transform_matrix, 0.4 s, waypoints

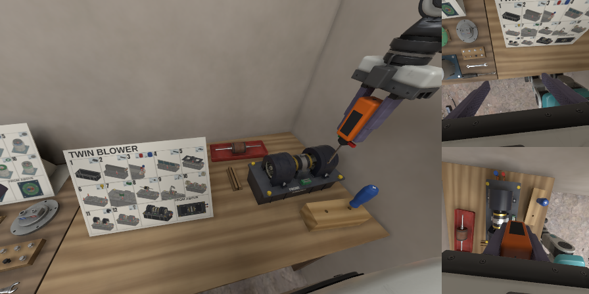R 376 -441 329, 0 1 -100, -100 5 0, 42. L 330 321 387, 0 0 -100, 0 -100 0, 128. Base. Camera 151 -21 562, 72 -19 -67, -25 -97 0
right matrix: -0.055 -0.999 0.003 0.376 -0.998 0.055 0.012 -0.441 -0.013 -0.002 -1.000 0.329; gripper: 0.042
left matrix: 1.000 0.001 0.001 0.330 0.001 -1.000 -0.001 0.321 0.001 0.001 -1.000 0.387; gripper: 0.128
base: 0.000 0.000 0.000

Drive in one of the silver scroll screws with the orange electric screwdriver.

right matrix: -0.055 -0.998 0.005 0.384 -0.998 0.055 0.006 -0.495 -0.006 -0.004 -1.000 0.336; gripper: 0.032
left matrix: 1.000 0.001 0.001 0.330 0.001 -1.000 -0.001 0.320 0.001 0.001 -1.000 0.387
